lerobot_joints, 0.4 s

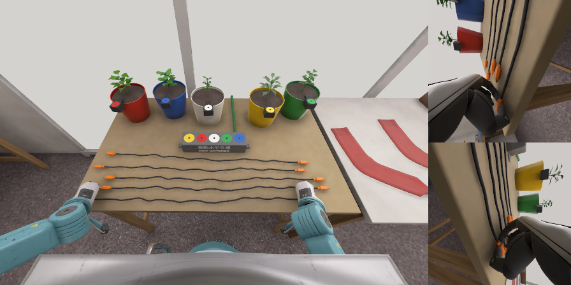R joints -24 12 -8 125 -40 -64 9, 314 -349 3, 1 -65 -76, 100 0 1, 2, tips 18 34 105, 21 59 107, 6 44 71. L joints -15 66 -32 120 -20 -72 57, 311 463 1, -1 64 -76, -100 -2 -1, 2, tips 18 -34 105, 20 -60 107, 6 -43 71. Torso joints 326. Base. Head 0 54. Camera 134 0 592, 59 0 -81, 0 -100 0
{"right_j1.pos": -23.8, "right_j2.pos": 11.8, "right_j3.pos": -8.4, "right_j4.pos": 124.6, "right_j5.pos": -39.8, "right_j6.pos": -63.9, "right_j7.pos": 9.5, "right_grip.pos": 2, "right_thumb_x.pos": 17.8, "right_thumb_y.pos": 34.4, "right_thumb_z.pos": 105.0, "right_index_x.pos": 21.4, "right_index_y.pos": 58.7, "right_index_z.pos": 107.0, "right_middle_x.pos": 6.3, "right_middle_y.pos": 43.5, "right_middle_z.pos": 71.2, "left_j1.pos": -14.7, "left_j2.pos": 65.6, "left_j3.pos": -31.9, "left_j4.pos": 120.4, "left_j5.pos": -19.7, "left_j6.pos": -72.5, "left_j7.pos": 57.0, "left_grip.pos": 2, "left_thumb_x.pos": 18.0, "left_thumb_y.pos": -34.2, "left_thumb_z.pos": 105.1, "left_index_x.pos": 19.9, "left_index_y.pos": -59.7, "left_index_z.pos": 107.1, "left_middle_x.pos": 6.3, "left_middle_y.pos": -43.4, "left_middle_z.pos": 71.2, "t1.pos": 326.0, "forward.pos": 0.0, "left.pos": 0.0, "turn_left.pos": 0.0, "pan.pos": 0.0, "tilt.pos": 53.9}

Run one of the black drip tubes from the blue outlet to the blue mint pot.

{"right_j1.pos": -23.8, "right_j2.pos": 11.8, "right_j3.pos": -8.5, "right_j4.pos": 124.2, "right_j5.pos": -39.5, "right_j6.pos": -63.9, "right_j7.pos": 9.4, "right_grip.pos": 0, "right_thumb_x.pos": 19.7, "right_thumb_y.pos": 47.8, "right_thumb_z.pos": 98.4, "right_index_x.pos": 21.8, "right_index_y.pos": 44.2, "right_index_z.pos": 99.3, "right_middle_x.pos": 6.3, "right_middle_y.pos": 43.6, "right_middle_z.pos": 66.1, "left_j1.pos": -14.7, "left_j2.pos": 65.4, "left_j3.pos": -32.1, "left_j4.pos": 120.2, "left_j5.pos": -19.5, "left_j6.pos": -72.4, "left_j7.pos": 56.8, "left_grip.pos": 0, "left_thumb_x.pos": 18.9, "left_thumb_y.pos": -48.0, "left_thumb_z.pos": 98.2, "left_index_x.pos": 21.4, "left_index_y.pos": -44.7, "left_index_z.pos": 99.1, "left_middle_x.pos": 6.3, "left_middle_y.pos": -43.5, "left_middle_z.pos": 66.2, "t1.pos": 325.6, "forward.pos": 0.1, "left.pos": 0.0, "turn_left.pos": 0.0, "pan.pos": 0.0, "tilt.pos": 53.9}
